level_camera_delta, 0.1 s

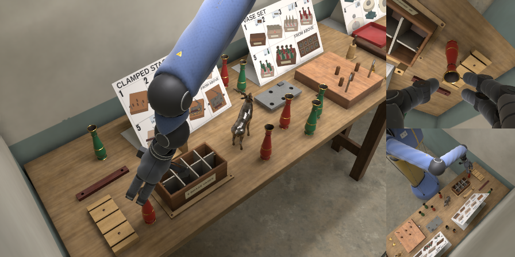R -176 770 570, -39 91 13, -33 -1 -94, 38, tips 0 -31 176, 15 30 178, -15 30 178. Base. Camera 1748, -4 70 71, 100 5 0

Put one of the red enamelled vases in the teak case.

R500518501500500500495t500504500i500495500m500496500 B500500500
